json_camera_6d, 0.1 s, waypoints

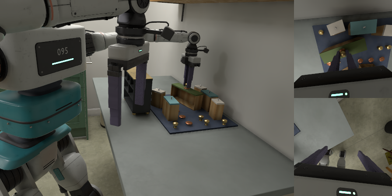R -47 29 576, -6 93 36, -36 32 -88, 128. L 228 -75 1278, -6 93 36, 36 36 -86, 23. Base. Camera 497, 6 -93 -36
{"right": {"position": [-0.047, 0.029, 0.576], "rotation": [0.930, 0.180, -0.319, -0.362, 0.317, -0.876], "gripper": 0.128}, "left": {"position": [0.228, -0.075, 1.278], "rotation": [0.932, -0.075, 0.355, 0.358, 0.355, -0.863], "gripper": 0.023}, "base": [0.000, 0.000, 0.000]}

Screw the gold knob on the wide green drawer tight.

{"right": {"position": [-0.046, 0.029, 0.577], "rotation": [0.930, 0.181, -0.319, -0.362, 0.317, -0.877], "gripper": 0.128}, "left": {"position": [0.227, -0.072, 1.279], "rotation": [0.961, -0.042, 0.273, 0.269, 0.361, -0.893], "gripper": 0.034}, "base": [0.000, 0.000, 0.000]}
